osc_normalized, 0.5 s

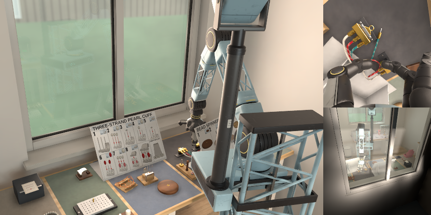R 655 54 81, 10 -3 -99, 97 -21 11, 20, tips 0 -23 158, 30 122 159, 0 21 160, -30 124 157. Camera -957 645 1054, 89 -21 -40, -21 -98 4

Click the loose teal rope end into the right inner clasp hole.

[0.017, 0.071, -0.116, 0.021, 0.129, 0.270, 0.73, 0.000, 0.000, 0.000, 0.000, 0.000, 0.000, 0.000, 0.000, 0.000, 0.000, 0.000, 0.000]
